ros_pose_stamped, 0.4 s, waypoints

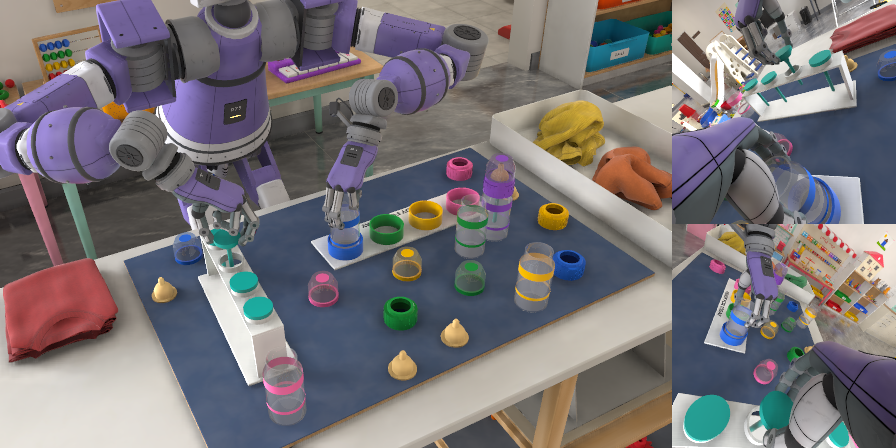R 461 -176 171, 0 0 -100, 44 90 0, 39, tips 16 18 124, 24 72 125, 6 72 126, -10 41 57. L 417 67 105, 0 0 -100, -58 82 0, 54, tips 15 -11 124, 24 -80 125, 6 -80 125, -10 -42 56. Base. Camera 1359 -417 841, -73 36 -58, 47 88 -4
right_pose: {position: {x: 0.4606, y: -0.1765, z: 0.1710}, orientation: {x: 0.225, y: 0.974, z: 0.000, w: 0.001}}
right_gripper: {position: 0.0393}
right_thumb: {thumb_x: 0.0158, thumb_y: 0.0177, thumb_z: 0.1242}
right_index: {index_x: 0.0244, index_y: 0.0725, index_z: 0.1253}
right_middle: {middle_x: 0.0064, middle_y: 0.0715, middle_z: 0.1256}
right_ring: {ring_x: -0.0099, ring_y: 0.0415, ring_z: 0.0574}
left_pose: {position: {x: 0.4172, y: 0.0673, z: 0.1051}, orientation: {x: 0.303, y: -0.953, z: 0.000, w: 0.000}}
left_gripper: {position: 0.0543}
left_thumb: {thumb_x: 0.0155, thumb_y: -0.0110, thumb_z: 0.1242}
left_index: {index_x: 0.0241, index_y: -0.0802, index_z: 0.1254}
left_middle: {middle_x: 0.0061, middle_y: -0.0803, middle_z: 0.1252}
left_ring: {ring_x: -0.0102, ring_y: -0.0422, ring_z: 0.0560}
base: {forward: 0.0000, left: 0.0000, turn_left: 0.000}

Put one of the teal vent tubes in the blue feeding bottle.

right_pose: {position: {x: 0.4549, y: -0.1458, z: 0.2621}, orientation: {x: 0.328, y: 0.945, z: 0.000, w: 0.002}}
right_gripper: {position: 0.0244}
right_thumb: {thumb_x: 0.0168, thumb_y: 0.0310, thumb_z: 0.1221}
right_index: {index_x: 0.0235, index_y: 0.0654, index_z: 0.1241}
right_middle: {middle_x: 0.0063, middle_y: 0.0648, middle_z: 0.1239}
right_ring: {ring_x: -0.0099, ring_y: 0.0424, ring_z: 0.0557}
left_pose: {position: {x: 0.4179, y: 0.0674, z: 0.1204}, orientation: {x: 0.270, y: -0.963, z: 0.003, w: 0.000}}
left_gripper: {position: 0.0732}
left_thumb: {thumb_x: 0.0155, thumb_y: -0.0002, thumb_z: 0.1242}
left_index: {index_x: 0.0242, index_y: -0.0926, index_z: 0.1254}
left_middle: {middle_x: 0.0061, middle_y: -0.0926, middle_z: 0.1252}
left_ring: {ring_x: -0.0102, ring_y: -0.0412, ring_z: 0.0610}
